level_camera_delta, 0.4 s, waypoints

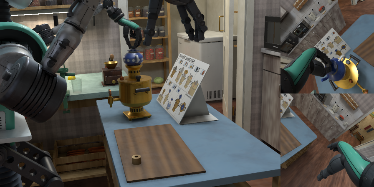R 65 79 752, 0 100 0, 91 -1 42, 96, tips 15 -12 123, 21 106 124, 4 106 125, -13 107 122, -28 104 102. L -45 193 1596, 0 100 0, -100 0 0, 6, tips 14 -35 125, 24 -53 125, 6 -58 126, -10 -43 56, -22 -42 51. Base. Camera 546, -1 26 97, 100 5 0

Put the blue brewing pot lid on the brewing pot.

R500500500 L499505500500500500494t499488496i499504498m500508497r500500500l500501500 B500500500
